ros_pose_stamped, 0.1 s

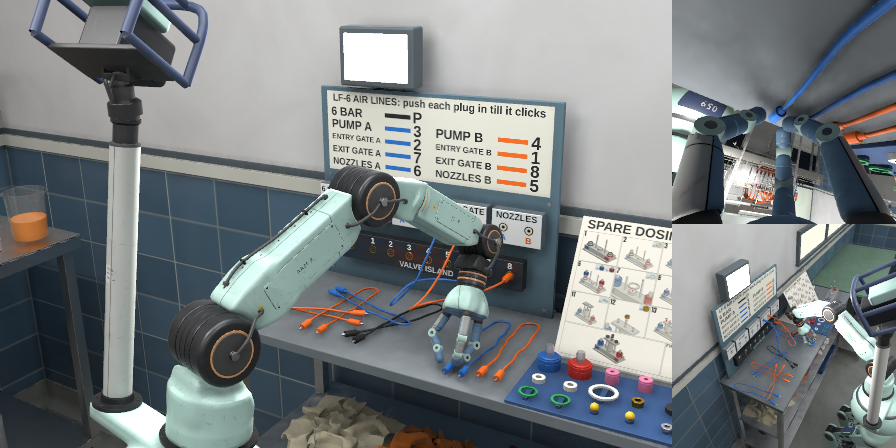R 457 -129 886, -55 -17 -82, 21 -98 6, 16, tips 0 -32 146, 6 3 145, -8 4 147. Base. Camera -728 -995 1677, 67 67 -32, 70 -71 -3
pose: {position: {x: 0.4566, y: -0.1285, z: 0.8862}, orientation: {x: 0.949, y: 0.091, z: -0.297, w: 0.060}}
gripper: {position: 0.0159}
thumb: {thumb_x: 0.0000, thumb_y: -0.0317, thumb_z: 0.1464}
index: {index_x: 0.0062, index_y: 0.0029, index_z: 0.1453}
middle: {middle_x: -0.0083, middle_y: 0.0044, middle_z: 0.1470}
base: {forward: 0.0000, left: 0.0000, turn_left: 0.000}

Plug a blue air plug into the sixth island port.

pose: {position: {x: 0.4568, y: -0.1271, z: 0.8752}, orientation: {x: 0.949, y: 0.092, z: -0.297, w: 0.060}}
gripper: {position: 0.0143}
index: {index_x: 0.0047, index_y: 0.0027, index_z: 0.1448}
middle: {middle_x: -0.0072, middle_y: 0.0039, middle_z: 0.1465}
base: {forward: 0.0001, left: 0.0000, turn_left: 0.000}
